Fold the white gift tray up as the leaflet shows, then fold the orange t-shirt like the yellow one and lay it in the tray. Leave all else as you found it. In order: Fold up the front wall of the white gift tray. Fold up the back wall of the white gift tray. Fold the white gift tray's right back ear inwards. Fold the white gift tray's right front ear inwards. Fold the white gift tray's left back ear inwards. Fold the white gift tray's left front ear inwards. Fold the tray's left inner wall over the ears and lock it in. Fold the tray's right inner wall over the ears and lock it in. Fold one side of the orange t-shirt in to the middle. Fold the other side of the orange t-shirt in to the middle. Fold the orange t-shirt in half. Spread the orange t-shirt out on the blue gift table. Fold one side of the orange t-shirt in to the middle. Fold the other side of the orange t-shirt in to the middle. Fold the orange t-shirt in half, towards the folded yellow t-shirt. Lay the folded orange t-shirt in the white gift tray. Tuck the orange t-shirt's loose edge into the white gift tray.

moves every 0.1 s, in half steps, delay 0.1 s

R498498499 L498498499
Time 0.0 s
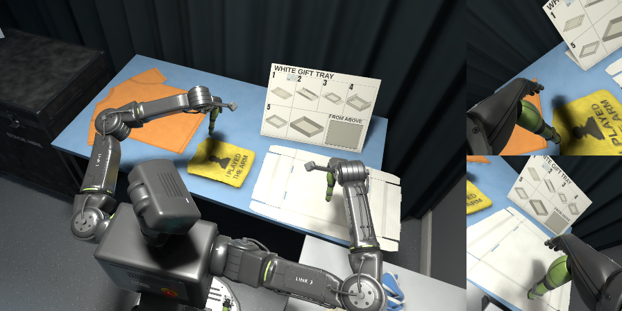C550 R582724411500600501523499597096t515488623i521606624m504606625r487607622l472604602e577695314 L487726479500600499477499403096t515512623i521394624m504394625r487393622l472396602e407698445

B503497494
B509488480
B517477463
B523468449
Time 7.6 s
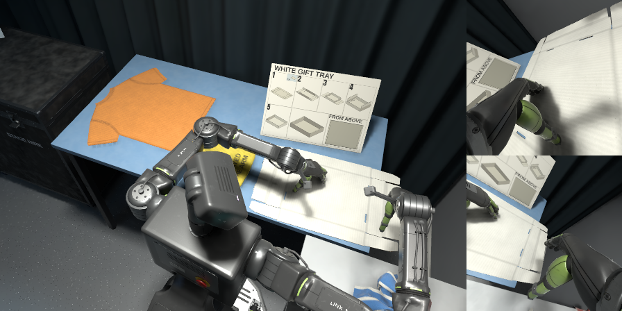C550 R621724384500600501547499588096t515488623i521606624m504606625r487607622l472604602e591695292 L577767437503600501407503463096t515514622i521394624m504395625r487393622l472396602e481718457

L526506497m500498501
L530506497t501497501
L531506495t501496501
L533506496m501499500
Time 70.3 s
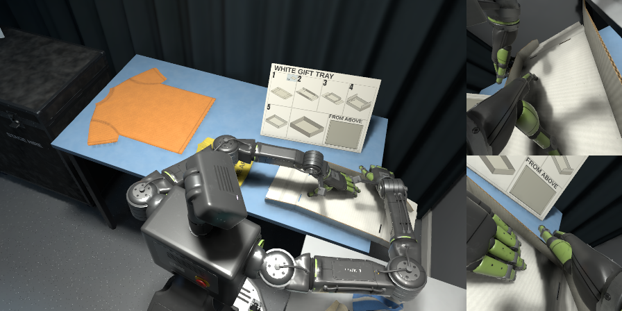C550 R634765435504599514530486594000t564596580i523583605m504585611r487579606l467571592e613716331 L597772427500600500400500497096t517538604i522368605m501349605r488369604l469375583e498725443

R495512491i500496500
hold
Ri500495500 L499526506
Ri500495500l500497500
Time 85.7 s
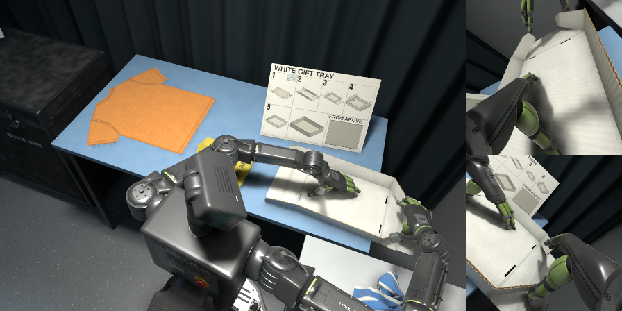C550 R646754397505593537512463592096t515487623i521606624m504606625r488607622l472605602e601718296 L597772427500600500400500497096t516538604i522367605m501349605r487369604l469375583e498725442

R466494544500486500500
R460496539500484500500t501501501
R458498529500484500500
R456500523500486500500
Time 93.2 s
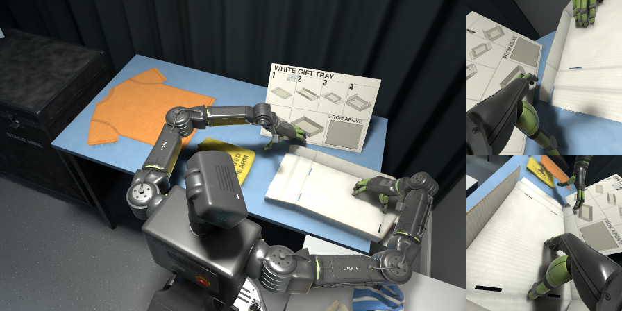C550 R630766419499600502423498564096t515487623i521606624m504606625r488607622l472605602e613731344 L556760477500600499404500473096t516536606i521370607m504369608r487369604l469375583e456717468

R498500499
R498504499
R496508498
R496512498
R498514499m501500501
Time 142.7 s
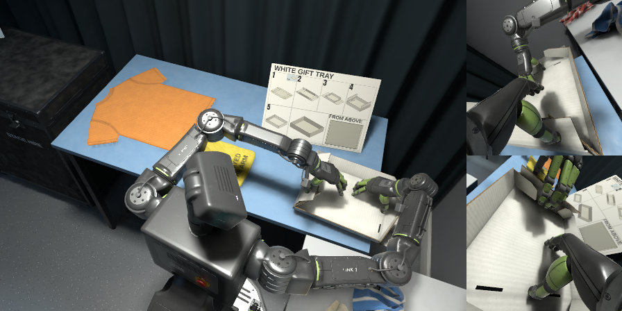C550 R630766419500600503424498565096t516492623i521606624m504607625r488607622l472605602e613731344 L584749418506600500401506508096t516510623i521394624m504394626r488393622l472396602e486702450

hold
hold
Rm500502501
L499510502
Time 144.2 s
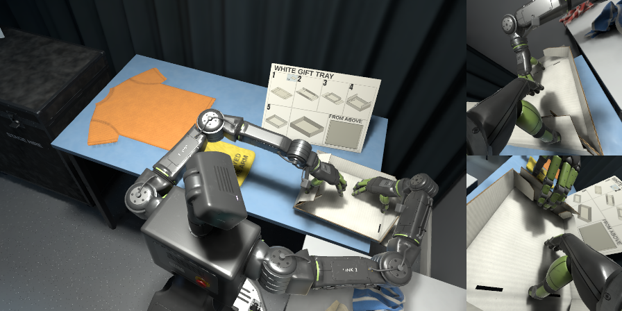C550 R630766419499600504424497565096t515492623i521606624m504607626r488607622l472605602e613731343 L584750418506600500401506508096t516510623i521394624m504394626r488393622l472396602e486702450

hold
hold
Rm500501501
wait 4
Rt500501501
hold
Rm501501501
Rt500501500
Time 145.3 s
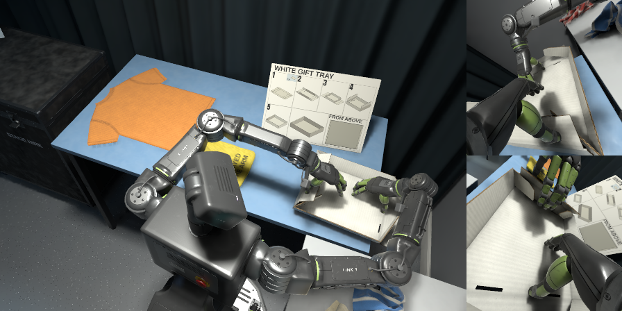C550 R630766419500600503424498564096t515492623i521606624m504606625r488607622l472605602e613731344 L584750418506600500401506508096t516510623i521394624m504394626r488393622l472396602e486702450

hold
hold
hold
hold
hold
Rt500501500
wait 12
Rt501501501
hold
Rt501501500
Rm500502501
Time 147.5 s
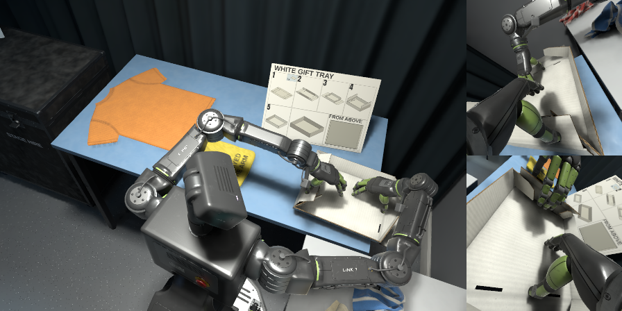C550 R630766419500600503424498564096t516492623i521606624m504606625r488607622l472605602e613731344 L584750418506600500401506508096t517510623i521394624m504394626r488393622l472396602e486702450

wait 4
Lt501498500
hold
hold
R498514499t500504503i500497501m500499501r500498500l500498501 L493506506t501501501i500501501m500502500r500502500l500502501
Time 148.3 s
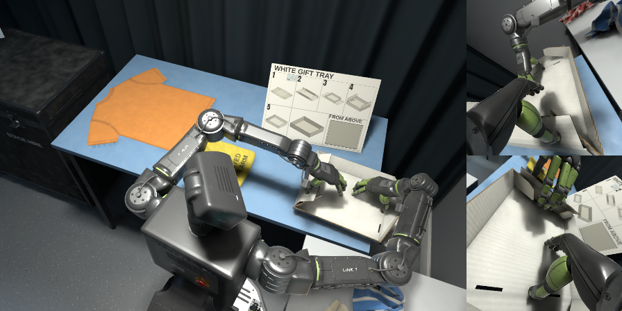C550 R630766419499600503423497564096t516492623i521606624m504606625r488607622l472605602e613731344 L584750418506600500401506508096t517509622i521394624m504394626r488393622l472396602e486702450

R498504499t500519503i500485501m500488500r500488500l500491505 L485502508t499495503i500510501m500512500r500512500l500509505
R497488501t499516501r500488500 L476496513t499503500i500511501l500510505
R497468501t499510499i500489499r500488500 L467486518t499504498i500512500m500511500r500510499l500511504
R496452498499504497500t500505499i500490500m500488500r500488500l501490503 L461476517i500511500m500511500r500511500l500511502
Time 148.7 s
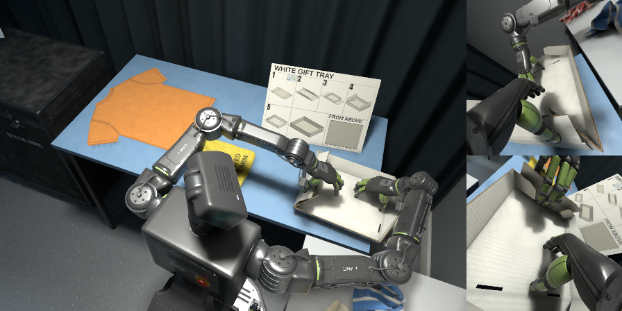C550 R630765419500600501423499564075t515505626i521592626m504598625r488596622l472598606e613731344 L581750420506600500401506508093t516512623i521404626m504404626r488403622l472405607e483701452

R492444494499508497500t500504499i500494500m500488500r500489500l501489503 L457468515500500496500i500512500m500512500r500512500l500512501
R487444490498518499500t500505500i500499500m500498500r500495500l500493502 L457462515501500494500i500512500m500512500r500512500l500505500
R483448485496528500500t501516499i500494500m500501500r500498500l500497500e502482468 L461458517499500493500i500506500l500502500
R482456483496534500500t500501500i500498500m500496500r500499500e501480456 L463462518499500493500t500489504m500501500r500504500l500501500
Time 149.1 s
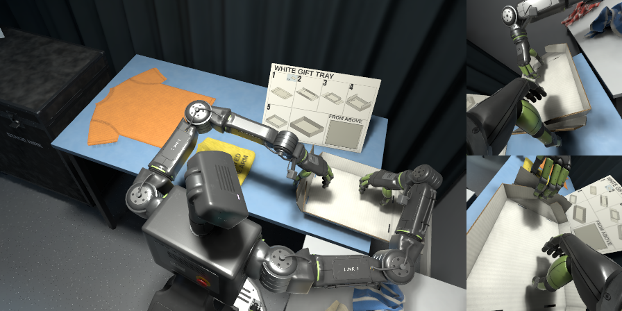C550 R629755418501600500428501569059t515511624i521585625m504586625r488584622l473586609e613728343 L573744423509600500401509508083t515516621i521418625m504418626r488417622l472418609e474698457

R478466481497536501500t500507500i500494500l500499500 L462468515499502493500t500497502i500504500m500504500r500504500l500504500
R477480478499534502500t499493500i500501500 L463480518499502493500t500491503r500504500
R478490476500530500500 L464490521498500495500t500492501
R479496475500530500500t500494500 L466494521500500496500t500491501
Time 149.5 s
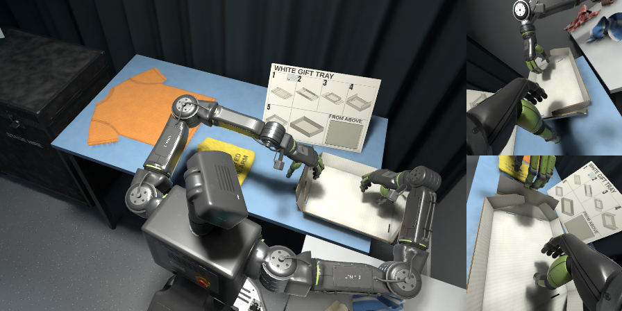C550 R624748414500600497448502586049t515518624i521580625m504583625r488583622l472585609e613724332 L566737427515599499402515509072t515510623i521423626m504423626r488423622l472421609e464697461

R475496473500530500500 L467494524500500496500t500488500
R474496470502528501500 L467494524500500496500t500489500e459502512
R472496469502528501500 L466496526498500495500t500489500
R472496469500528500500 L465496523498500495500t500488500
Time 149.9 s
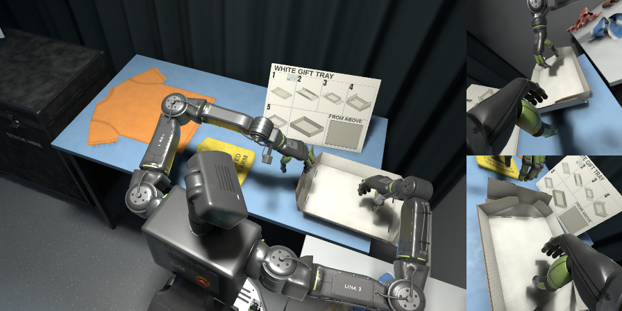C550 R620747408499600498469502595055t515512624i521582625m504582625r488583622l472585609e611724320 L559736433519598499402519508056t515495625i521424626m504424626r488424622l472422609e455698464

R474496470500530500500 L463498522500500496500t500495500i500503500m500502500
R475496468500530500500 L460498519500500496500t501482497i500511498m500506498
R473496468500528500500 L457498515500500496500t500495500i500502500m500501500
R474498470500528500500 L454500514500500496500i500496500m500498500
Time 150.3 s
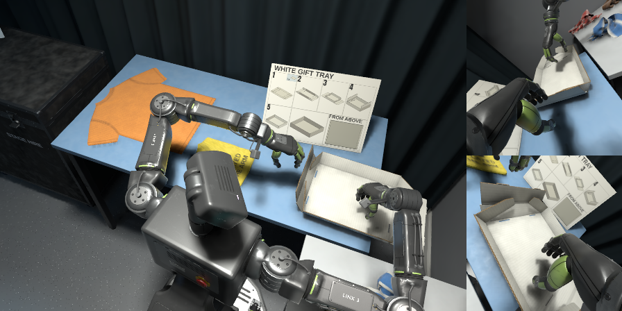C550 R614747402499600498491502600055t515512624i521582625m504582625r488583622l472585609e608722309 L551736437522597498403523508041t515483624i521428625m504427625r488424622l472422609e445701467

R475500473500530500500 L452506513499500493500
R475504473500530500500 L448516511
R475506473500528500500 L445522509500500496500
R477506474500528500500 L445526509500500496500e439520498
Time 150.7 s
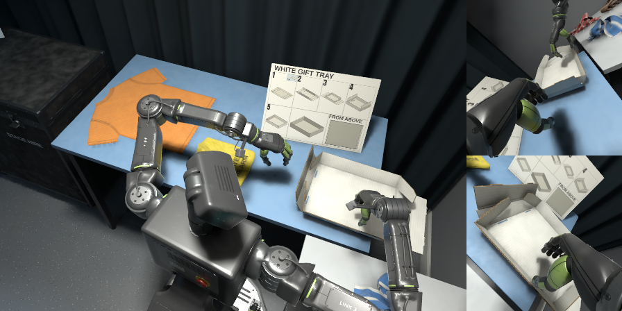C550 R609748395498600498514502599055t515512624i521582625m504582625r488583622l472585609e603721300 L541738440527596498404527508041t515481625i521425625m504425625r488424622l472422609e433705468

R480506477500526500500 L447528508498500495500e438522495
R483506483498518499500 L460522505
R489504490497512501500 L471514504501500498500
R495502496499506502500
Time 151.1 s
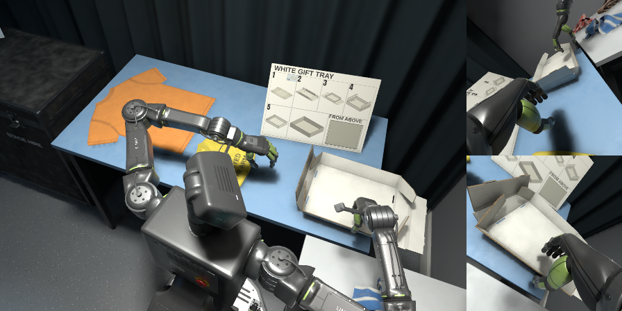C550 R605749390498600499531502595055t515512624i521582625m504582625r488583622l472585609e600720295 L531743442530595497405531508042t515481625i521425625m504425625r488424622l472422609e420709467

hold
L498500499
R497498501
hold
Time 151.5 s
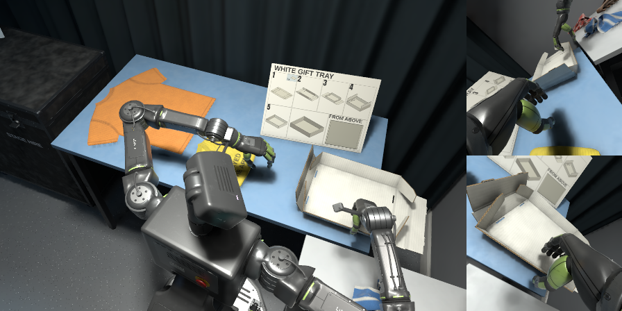C550 R605750390497600498534502594055t515512624i521582625m504582625r488583622l472585609e599719294 L529744442531595498405531508042t515481625i521425625m504425625r488424622l472422609e419710467

hold
R497496501
R496494498
hold
hold
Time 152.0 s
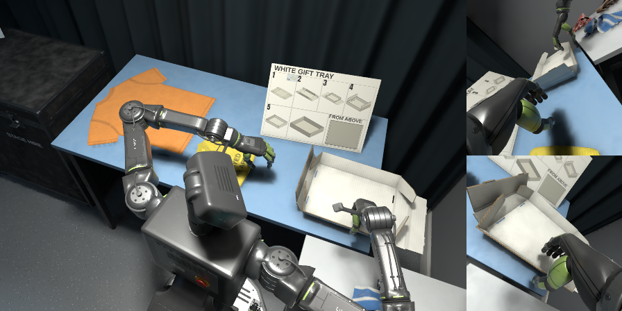C550 R604749389498600498534502594055t515512624i521582625m504582625r488583622l472585609e599719294 L529744442531595498405531508042t515481625i521425625m504425625r488424622l472422609e419710467

R497498501
hold
Rt500505500i500495500m500495500r500495500l500493500
R500502500497498501500l500491500
R503508499493496501500t500505500i500495500m500495500r500495500l500497500
R507514499488496503500t500504500i500495500m500495500r500495500l500497500
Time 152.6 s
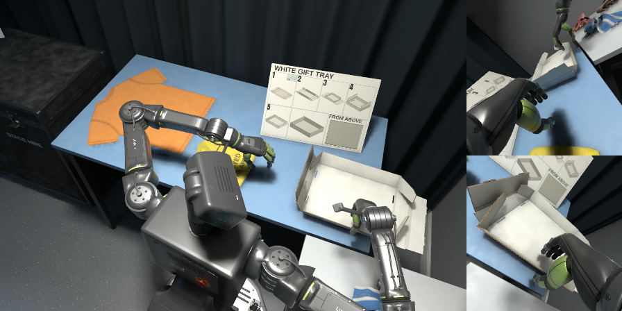C550 R604750389497600497533504594047t515516624i521578625m504578625r488579622l472578609e599719294 L529744442531595498405531508042t515481625i521425625m504425625r488424622l472422609e419710467

R512520499484496506500t500504500r500495500
R512522499481494507500t500505500m500499500r500497500
R511522501481496507500t499500500m500499500l500500499
R510524502480498506500t500501500
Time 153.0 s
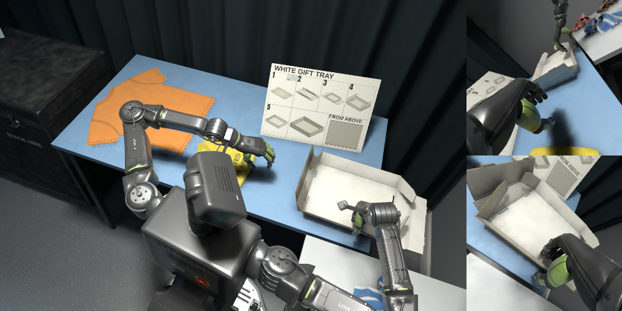C550 R607755388493599485529517594038t515521624i521574625m504574625r488574622l472576609e602720299 L529744442531595498405531508042t515481625i521425625m504425625r488424622l472422609e419710467

R509524504480500504500
R509524504482500505500
R507522503482500505500l500499501
R503516504488500503500
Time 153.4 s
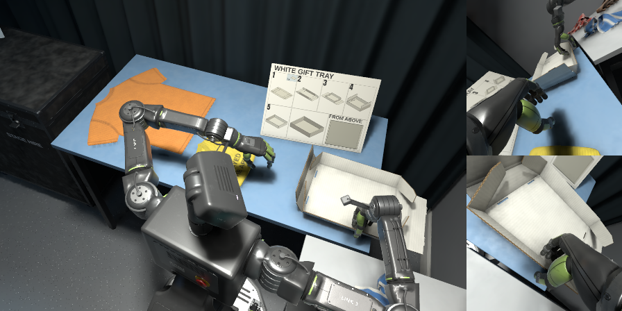C550 R609760389489595471527531591038t515521624i521573625m504573625r488574622l472576609e606722306 L529744442531595498405531508042t515481625i521425625m504425625r488424622l472422609e419710467

R501508503493500501500
Rt500499500
hold
R497498501
hold
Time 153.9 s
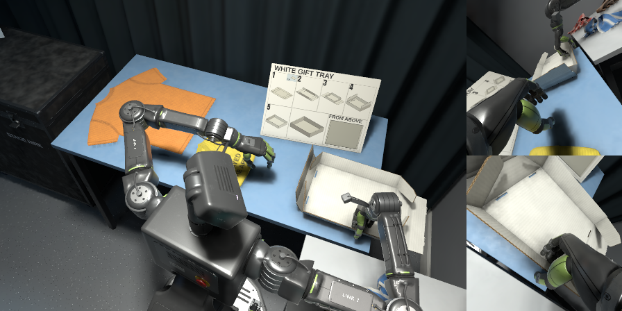C550 R610762389488593466527536589038t515520624i521573625m504573625r488574622l472575610e608723310 L529744442531595498405531508042t515481625i521425625m504425625r488424622l472422609e419710467

Rt500505500i500495500m500495500r500495500l500496500
hold
Ri500495500m500495500r500495500l500496500
Rt500504500i500495500m500495500r500495500l500495500
Rt500504500i500495500m500495500r500495500l500495500
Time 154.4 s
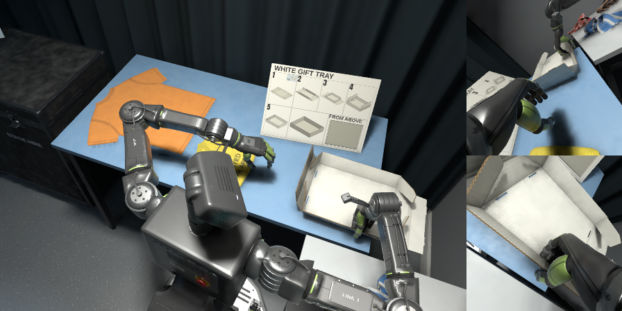C550 R610762389488593466527536589028t515525624i521568625m504568625r488569622l472571610e608724310 L529744442531595498405531508042t515481625i521425625m504425625r488424622l472422609e419710467

Rt500504500i500495500m500495500r500495500l500494500
Rt500504500i500494500m500495500r500495500l500494500
Rt500504500i500494500m500495500r500495500l501494500
Rt500501500i500498500m500499500r500494500l501494500
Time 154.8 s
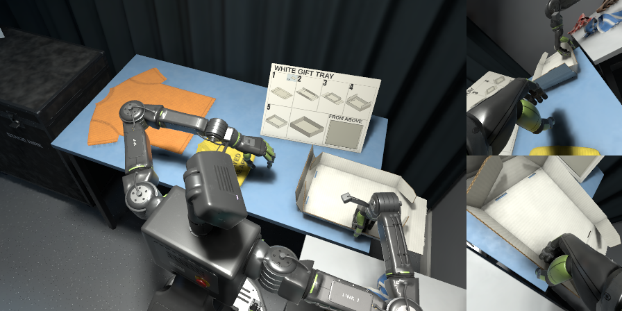C550 R610762389488593466527536589018t515529625i521562626m504562626r488562622l472563610e608724310 L529744442531595498405531508042t515481625i521425625m504425625r488424622l472422609e419710467

Rt501515495i499492497m500497498r500495500
R498498499t503528489i499486494m500494497
Rt504533485i499482492m500491496
Rt503523489i499482492m500491496
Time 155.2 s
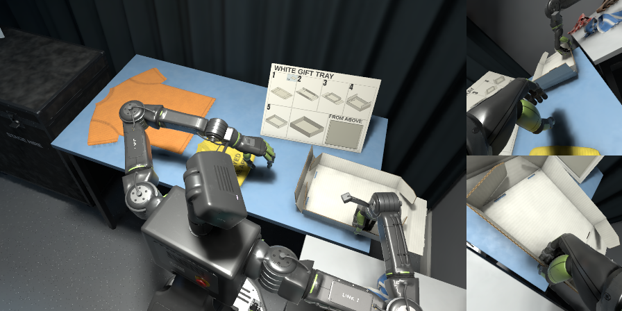C550 R610762389488593466527536589003t516541621i521559625m504559624r488556622l473558610e608723310 L529744442531595498405531508042t515481625i521425625m504425625r488424622l472422609e419710467

Rt502520491i499480492m501490496r500498500l500498500
Rm501490496
Ri499479491m501490496r500497500l500497500
Rt502522490m500490496r500497500l500497500
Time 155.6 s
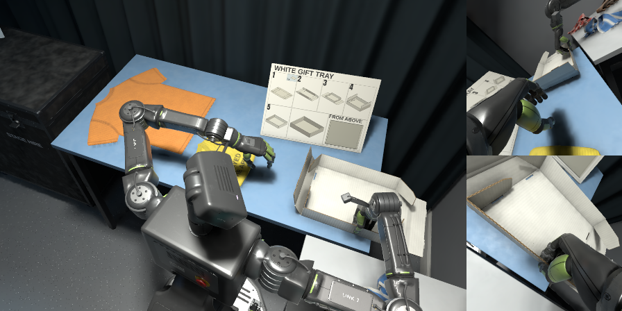C550 R610762389488593466527536589000t516542621i521557625m504556624r488555622l473557610e608723310 L529744442531595498405531508042t515481625i521425625m504425625r488424622l472422609e419710467

hold
Rt500526487i492483492m500493497
Rt501528486i491485493r501494497
hold
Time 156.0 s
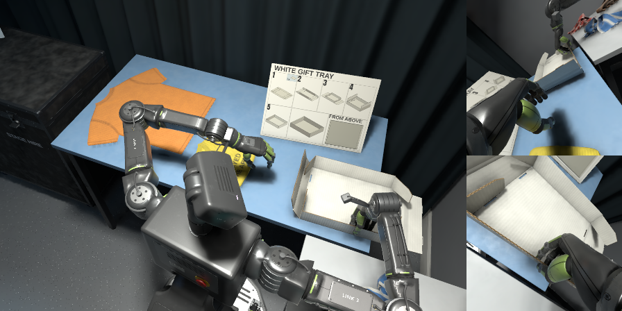C550 R610762389488593467527536589000t517539622i527553624m504553623r488553622l473554610e608723310 L529744442531595498405531508042t515481625i521425625m504425625r488424622l472422609e419710467

hold
hold
hold
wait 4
R495500502t502527487r500496498
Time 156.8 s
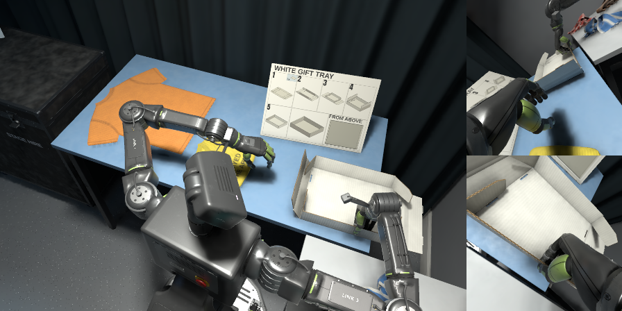C550 R610762389488593467527535590000t516539622i517553623m504554624r488552621l473554610e608723310 L529744442531595498405531508042t515481625i521425625m504425625r488424622l472422609e419710467

R489500506
R480500510
R473500516498502499500
R466500520
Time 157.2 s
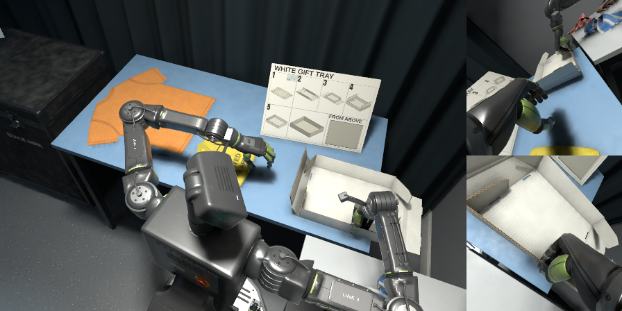C550 R607762390488593467527535589000t515540622i517553624m504553623r487551621l473554610e608724311 L529744442531595498405531508042t515481625i521425625m504425625r488424622l472422609e419710467

R465500519497502501500
R465500519497502501500
R462500520498502499500t501527487i503483492m501494497
R462500520e510500527
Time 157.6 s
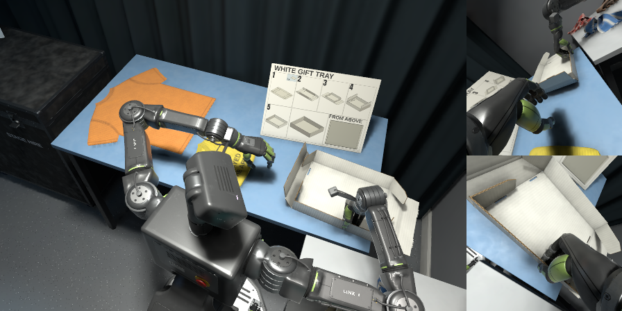C550 R600762394487593466529536589000t515540622i517553624m504553623r488549620l473554610e610725315 L529744442531595498405531508042t515481625i521425625m504425625r488424622l472422609e419710467

R465500519e509498524
R465500519499502502500
R468500516
R474498512
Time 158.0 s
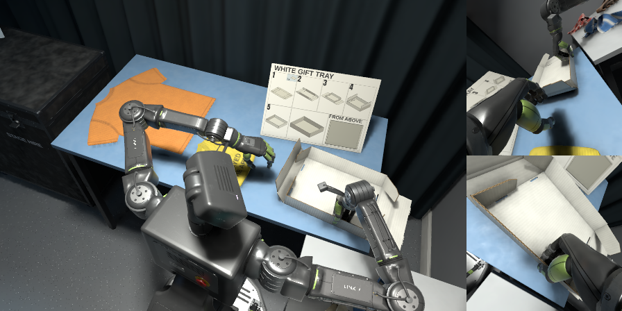C550 R593762398487593467530536589000t516540622i519553624m504553623r488549620l473554610e611725321 L529744442531595498405531508042t515481625i521425625m504425625r488424622l472422609e419710467

R482498509498500499500
hold
R496500500
hold
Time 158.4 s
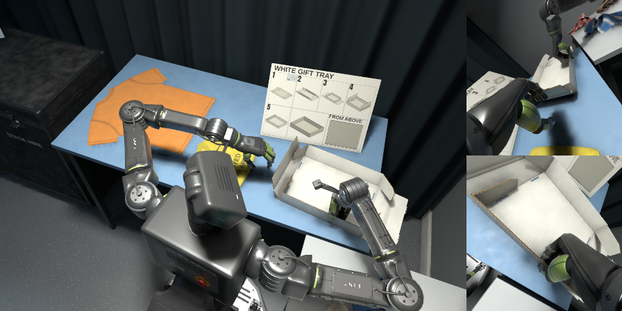C550 R590762400487593467530536588000t516540622i519554624m504553623r488549620l473554610e612726324 L529744442531595498405531508042t515481625i521425625m504425625r488424622l472422609e419710467

Rt499526487i501483492r500500501
hold
L501502498499502497500
Ri503482491 L506508496499506497500
L510514493499508497500
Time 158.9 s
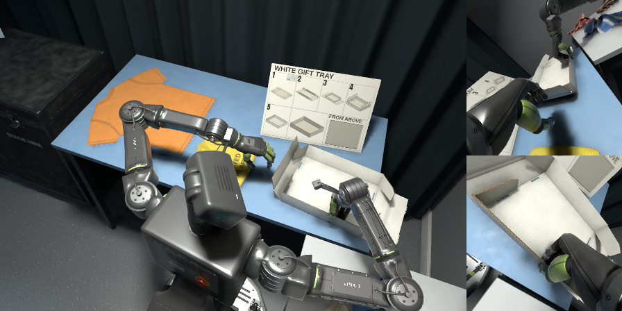C550 R590762400487593467530536588000t515540622i517553624m504553623r488549621l473554610e612726324 L529745442531595497405531508042t515481625i521425625m504425625r488424622l472422609e419710467

L514516489500510496500
Rt499526487i501483492r500501500 L519512487500508496500
L521504488499506497500
L522498486
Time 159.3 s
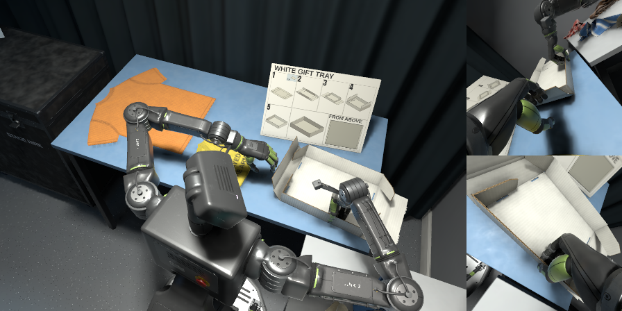C550 R590762400487593467530536588000t516540622i518554624m504553623r488549621l473554610e612726324 L533748440533594495407534514042t515481625i521425625m504425625r488424622l472422609e422713468

Rt499526487i503481491m500495497r500498499 L522496486500504500500
L524494487
L524494487501502498500
Ri500483492m501495498 L521494488501502498500
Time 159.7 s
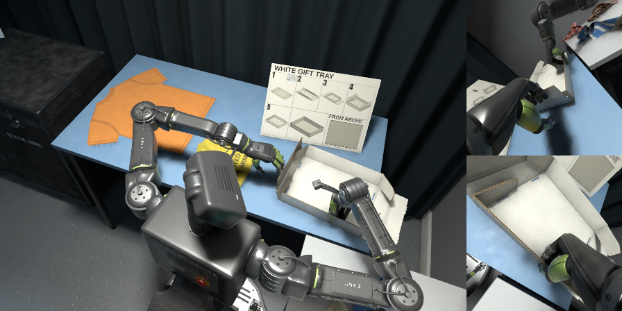C550 R590762400487593467530536588000t515540622i519554624m504553623r488549620l473554610e612726324 L538747437533594494407534517042t515481625i521425625m504425625r488424622l472422609e428713469

Rt498526487i500484493m501496498 L520496490500502500500
Ri498487495 L520498490500502500500
Ri495490496m500498499 L520498490500504500500m500499500
Ri497487495m500497499 L521500488
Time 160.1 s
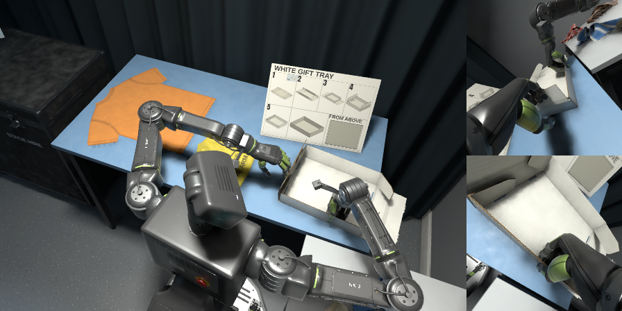C550 R590762400487593467531536588000t517539623i523554625m504552623r488549620l473554610e612726324 L544747434533594493408534518041t515481625i521425625m504426625r488424622l472422609e434712470

Rt497526487i497486494 L519502487500502500500m500498501
R500500500 L519502489499502502500
Ri498485493r501498499 L518502491501502503500m500499500
Ri500483492 L515502492501502503500m500501500e523492498
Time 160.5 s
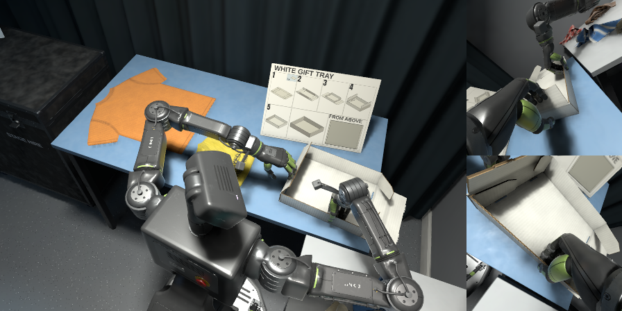C550 R590762400487593467530536588000t515540622i520554625m504553623r488549620l473554610e612726324 L548747432532594492408533520041t515481625i521426625m504424626r488424622l472422609e440712470

L515506492501504503500i501497501e521490497
Ri497486494r500497498 L515508492i501495502e523500498
Ri493492496m500498499r500498499 L512510493501502503500i501493502e523502498
Ri494490495 L510512493502502505500i500492502
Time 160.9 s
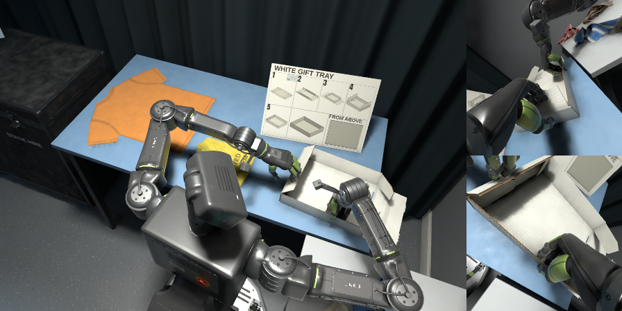C550 R591762400487594467531535588000t515539623i527554625m504552623r488548620l473554610e612726324 L552748430530595492408531522039t515481625i521430625m504425626r488424622l472422609e444711469

Rt501526487i497485493 L510516493i500491501
L510516493502500505500i500490501
L507516494502500505500i501489501
L504514495500500504500
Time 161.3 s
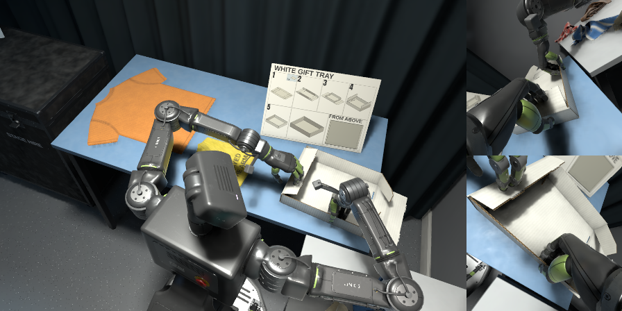C550 R590762400487593467530536588000t513539622i521555624m504553624r488549620l473554610e612725324 L554751429527596493407528523040t515482625i521428625m504425626r488424622l472422609e448711469

Rt503526488i499484493r501497498 L504510497i501491500
L500506500501500503500
hold
hold
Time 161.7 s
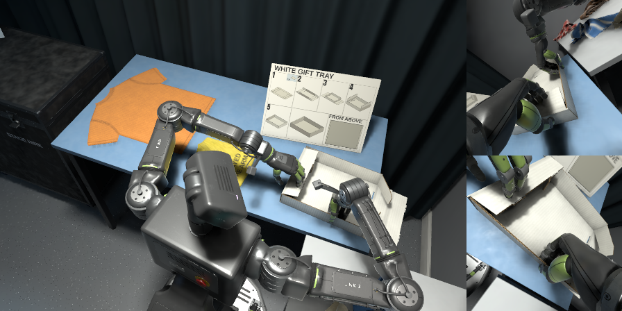C550 R590762400487593467530536588000t513539622i521555624m504553624r488549620l473554610e612725324 L555752429526596493406526524043t515482625i521422625m504425626r488424622l472422609e450711468

Li500497500m500500499
Lt500496499i500502500m500504499r500504500l500504500
L500506500t500496500i500504500m500504500
Rt504526488 Li500505500
L498508499i500505500
